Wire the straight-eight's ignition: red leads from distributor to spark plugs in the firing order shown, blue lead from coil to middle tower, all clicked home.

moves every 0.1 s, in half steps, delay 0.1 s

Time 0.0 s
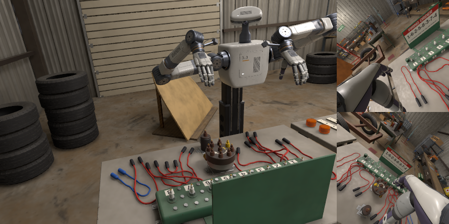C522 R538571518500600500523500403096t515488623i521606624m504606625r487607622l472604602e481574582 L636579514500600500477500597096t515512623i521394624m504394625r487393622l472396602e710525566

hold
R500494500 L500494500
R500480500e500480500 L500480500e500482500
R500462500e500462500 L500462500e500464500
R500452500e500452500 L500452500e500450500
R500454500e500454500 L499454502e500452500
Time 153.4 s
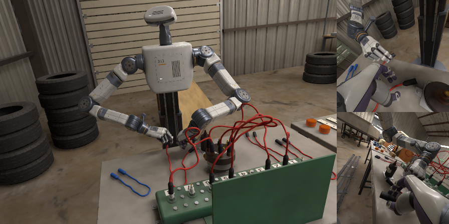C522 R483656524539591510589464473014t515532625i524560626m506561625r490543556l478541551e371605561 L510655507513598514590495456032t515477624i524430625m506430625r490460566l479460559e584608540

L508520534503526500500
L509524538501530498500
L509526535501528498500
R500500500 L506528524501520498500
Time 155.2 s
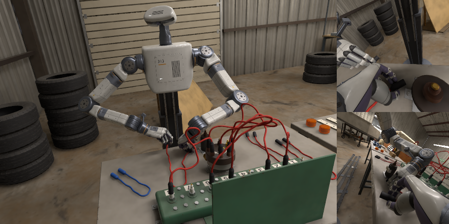C522 R483656524540591510589464473014t515532625i524560626m506561625r490543556l478541551e371605561 L512665516517598512576495436022t515472624i524436625m507435625r490460566l479460559e582611542

Lt500497501i500505500m500504501
Lt500501500i499501500m500504501
Lm500504501
Lt500494498i499503499m500500499
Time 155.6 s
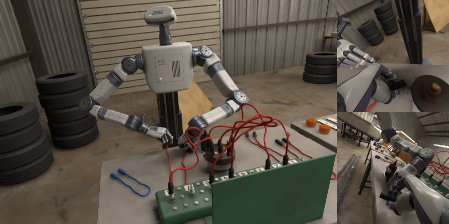C522 R483656524540591510589464473014t515532625i524560626m506561625r490543556l478541551e371605561 L512665516517598512577495436016t515471625i524440626m507440625r490460566l479460559e582611542

Lt501486496i499507498m499502498r500499498l500500498
Lt501480494i499509497m499505497r500500497
Li499509497m499507497l501500497
Lt502483495r500500497
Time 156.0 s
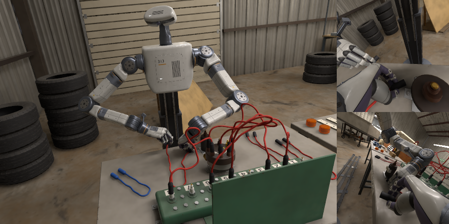C522 R483656524539591510589464473014t515532625i524560626m506561625r490543556l478541551e371605561 L513665516517598512577495436013t515469624i524441625m506440624r490460564l478460558e582611542

Lr500500497l501499498
Li498510496l501500498
Lr500500497l500500498
hold
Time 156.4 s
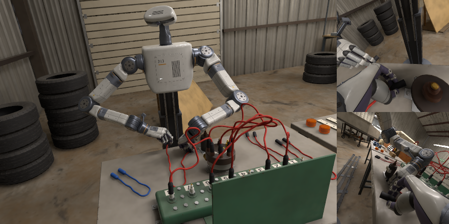C522 R483656524540591510589464473014t515532625i524560626m506561625r490543556l478541551e371605561 L513665516517598512577495436013t515469624i524441625m506441624r490460561l479460555e582611542

Lr500499497l500500498
hold
Lr500499498l500499498
Ri498492497
hold
R499498502t503515495i498491497m500494497 L502500501t503481494i498511496m500508497r500499499l500499499
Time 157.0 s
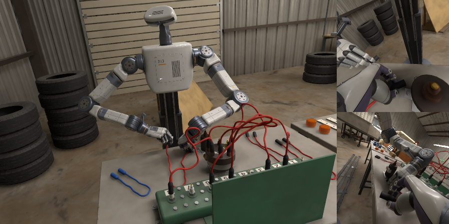C522 R483656524539591510589464473014t515531625i524560626m506561625r490543556l478541551e371605561 L513665516517598512577495436013t515469624i524441625m506441624r490459557l478459552e582611542

R493488508494500500500t503518494i498490496m500493496 L502490507496498502500t503476492i497513495m500510496e516494503
R485474517487498499500 L501478517490494502500t503479493i497512496m500508496r500499499
R475452529477496499500i498489496m500493497 L500458530482490505500t503483495i498510497m500507497r499498499
R468440533469492499500t502518494 L503444542475486507500
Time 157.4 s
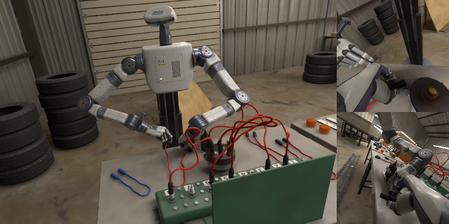C522 R481653526539592505589463475013t515532624i523560625m506560624r490543556l478541551e367601564 L513663517516598509578493438013t515468624i523441625m506441625r490458556l478458551e587610544

R464440519462490501500 L507438538468484509500
R466452494459490501500t502519493 L511442523465484509500m499507497
R467466468457490500500t502518494 L517452502464484511500
R469476451457490500500 L522460487465482509500
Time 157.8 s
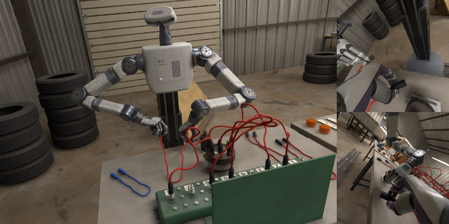C522 R475644528539591488591460488013t515532624i523560625m506560625r490543556l478541551e361591566 L514653523511599492584487447013t515469624i524441626m507440625r489457556l478458551e596608551

R470480444457490500500 L526466480465482509500
R469482441457490500500 L527466478465482509500
R468482442457490500500e492480509 L527466478464482511500
R468484442456490499500 L525466477462482509500
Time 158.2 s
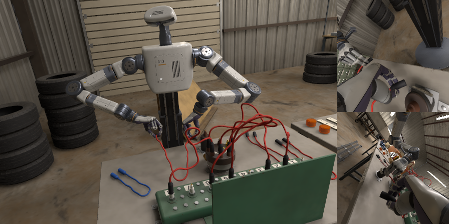C522 R469639518540585466591459505013t515532624i523560625m506561625r490543556l478541551e357581563 L518646518506595470590482461013t515469624i524441626m506440625r489457556l478458551e606605559

R470484444456490499500 L525466474462482509500
R468484442456490499500 L524468476464484508500
R469482441456490501500 L525468477465484509500
R471482439456490501500 L527468476465482509500
